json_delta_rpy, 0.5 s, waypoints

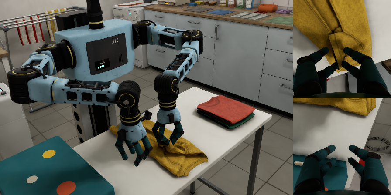R 524 -202 121, 0 0 -100, 98 18 0, 30, tips 19 -23 131, 19 23 131, -19 23 131, -19 -23 131. L 489 -9 63, 11 -6 -99, 47 88 0, 34, tips 19 11 131, 19 -39 131, -19 -9 129, -19 5 126. Base. Camera 1087 -589 688, -69 56 -47, 65 76 -6

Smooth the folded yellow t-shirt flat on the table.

{"right": {"position": {"x": 0.0, "y": -0.2, "z": 0.0}, "thumb": {"thumb_x": 0.0, "thumb_y": -0.3, "thumb_z": -0.1}, "index": {"index_x": 0.0, "index_y": 0.1, "index_z": -0.1}, "middle": {"middle_x": 0.0, "middle_y": 0.3, "middle_z": -0.1}, "ring": {"ring_x": 0.0, "ring_y": -0.1, "ring_z": -0.1}}, "left": {"position": {"x": 2.5, "y": 13.1, "z": 17.2}, "rotation": {"roll": -2.2, "pitch": -3.7, "yaw": 3.8}, "thumb": {"thumb_x": -0.6, "thumb_y": 0.1, "thumb_z": 0.7}, "index": {"index_x": 0.0, "index_y": -0.4, "index_z": 0.0}, "middle": {"middle_x": 0.0, "middle_y": 15.9, "middle_z": -8.4}, "ring": {"ring_x": 0.0, "ring_y": -12.3, "ring_z": -7.3}}, "base": {"forward": -0.1, "left": 0.1, "turn_left": 0.0}}
